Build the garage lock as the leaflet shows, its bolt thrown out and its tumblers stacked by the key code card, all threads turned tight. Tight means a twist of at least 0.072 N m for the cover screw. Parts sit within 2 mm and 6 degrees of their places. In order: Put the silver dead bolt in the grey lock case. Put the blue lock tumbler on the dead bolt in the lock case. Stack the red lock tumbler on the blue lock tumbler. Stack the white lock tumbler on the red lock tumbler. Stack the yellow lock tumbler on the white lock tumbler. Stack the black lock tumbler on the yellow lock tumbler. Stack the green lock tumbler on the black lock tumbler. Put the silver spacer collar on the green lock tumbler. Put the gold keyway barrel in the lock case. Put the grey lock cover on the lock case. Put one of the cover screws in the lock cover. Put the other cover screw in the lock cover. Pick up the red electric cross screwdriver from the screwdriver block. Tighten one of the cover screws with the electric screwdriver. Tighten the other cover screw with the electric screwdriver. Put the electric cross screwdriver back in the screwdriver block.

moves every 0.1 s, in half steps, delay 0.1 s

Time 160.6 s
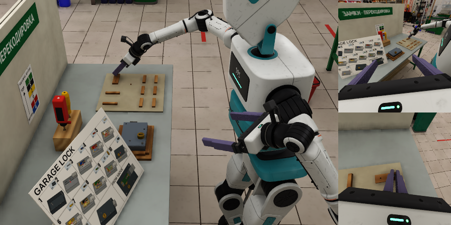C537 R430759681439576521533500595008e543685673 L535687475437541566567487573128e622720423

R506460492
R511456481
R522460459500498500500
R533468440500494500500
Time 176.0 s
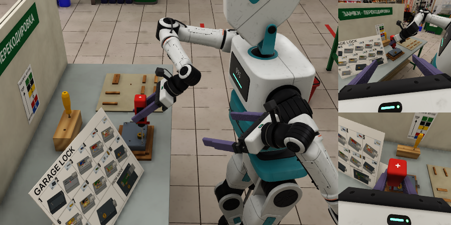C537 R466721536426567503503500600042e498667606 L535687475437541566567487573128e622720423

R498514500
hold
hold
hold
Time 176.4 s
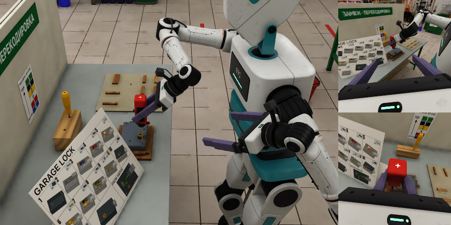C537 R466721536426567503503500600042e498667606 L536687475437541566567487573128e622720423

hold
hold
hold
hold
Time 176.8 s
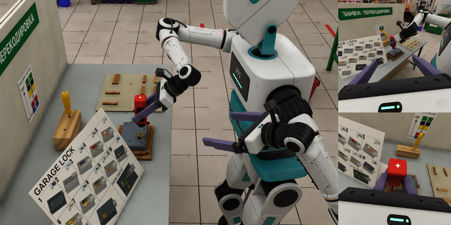C537 R466721536426567503503500600042e498667606 L535687475437541566567487573128e622720423

R498514500
hold
hold
hold
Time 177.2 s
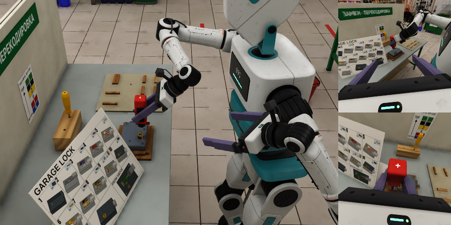C537 R466721536426567503503500600042e498668606 L536687475437541566567487573128e622720423

hold
hold
R498512502
hold
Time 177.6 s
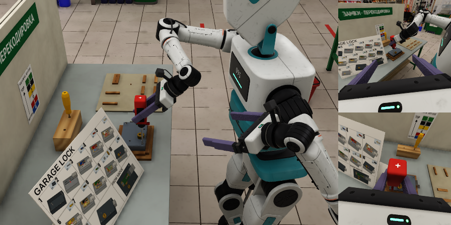C537 R466721536426567502503500600042e498668607 L535687475437541566567487573128e622720423

R498514502
hold
hold
R498512502
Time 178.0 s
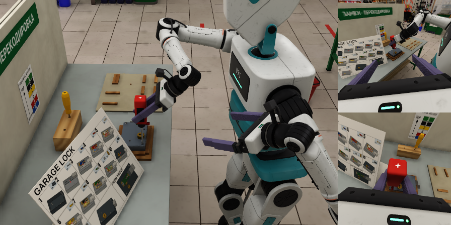C537 R466721535426567501501499600042e498668607 L535687475437541566567487573128e622720423

hold
hold
hold
R498504502498502500500
R498496500498498500500
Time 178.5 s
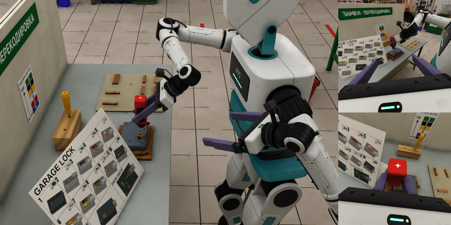C537 R466721536426567501501500600042e498668607 L535687475437541566567487573128e622720423

R498490500
R500482500
R500474500500500502500
R502480500
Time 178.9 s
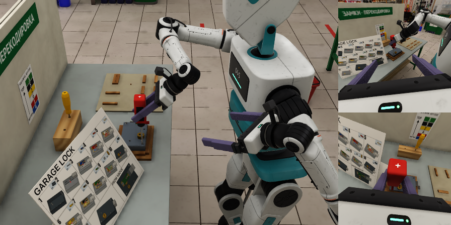C537 R466719536426567500500500600042e498666608 L535687475437541566567487573128e622720423

R500488500
hold
hold
R498494506
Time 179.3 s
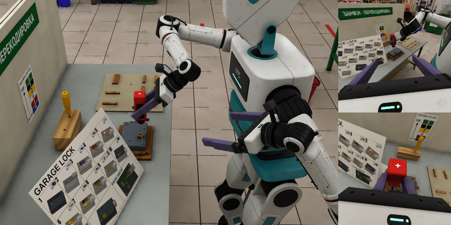C537 R466717536425567500500500600042e498666608 L535687475437541566567487573128e622720423

R493490516
R482486533
R469486553500502500500
R461490568
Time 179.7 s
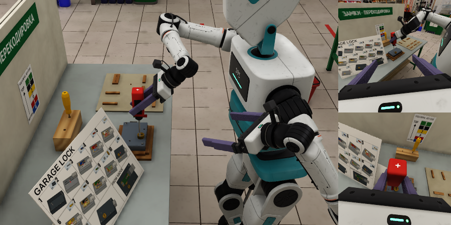C537 R461715545425567500501500600042e500665617 L535687475437541566567487573128e622720423

R456496578500502500500
R456498580500504500500e524504579
R456500578e528502574
R463502566
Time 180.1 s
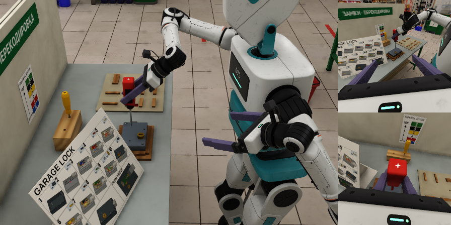C537 R452715560426567502502500600042e505666634 L535687475437541566567487573128e622720423

R469508555500502500500
R482510533
R491510516
R498504506
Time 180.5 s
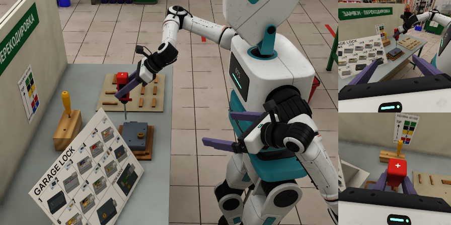C537 R448717568426567502503500600042e508669641 L535687475437541566567487573128e622720423

hold
hold
hold
R500504498
R500510498
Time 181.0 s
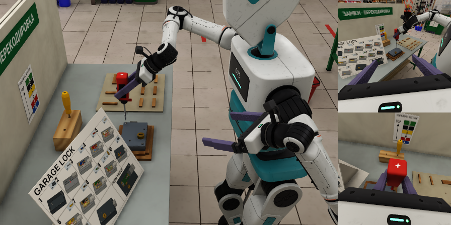C537 R447717569426567502503500600042e508669641 L535687475437541566567487573128e622720423

R502510498
R502506498
hold
hold
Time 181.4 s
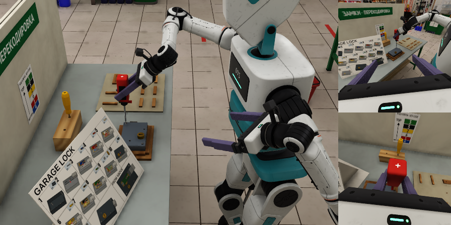C537 R448719568426567502503500600042e508670641 L535687475437541566567487573128e622720423

hold
R500502500
R500506500
R502510500
R502508500
